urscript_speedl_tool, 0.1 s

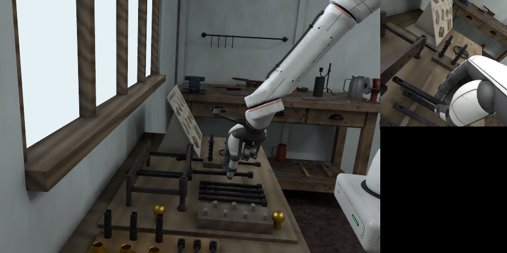R 149 405 1005, -14 99 3, 4 -2 100, 5, tips 21 54 176, 33 80 178, 9 79 177, -15 60 80, -31 59 72. Base. Camera 481, 1 26 97, 100 -5 0

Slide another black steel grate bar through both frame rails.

speedl(in_tool([0.000, 0.000, 0.000, 0.00, 0.00, 0.00]), a=5)
rq_move(255)
set_thumb([0.000, 0.000, 0.000])
set_index([0.000, 0.000, 0.000])
set_middle([0.000, 0.000, 0.000])
set_ring([0.000, 0.000, 0.000])
set_little([0.000, 0.000, 0.000])
set_base([0.000, 0.000, 0.00])
